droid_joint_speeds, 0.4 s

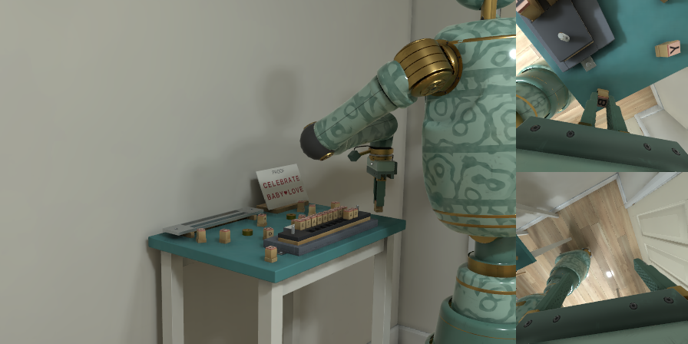R joints 41 88 -9 115 161 -150 89, 339 -458 342, 0 0 -100, 0 -100 0, 110. L joints 60 17 -82 106 95 -118 3, 357 18 53, 0 0 -100, 84 -54 0, 17. Torso joints 348. Base. Camera -804 1380 438, 77 -61 -17, -62 -78 1

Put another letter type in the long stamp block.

[0.00, 0.00, 0.00, 0.00, 0.00, 0.00, 0.00, 0.00, 0.19, 0.29, 0.17, 0.49, 0.53, -0.35, -0.73, 1.00, 0.000, 0.000, 0.000, 0.000]
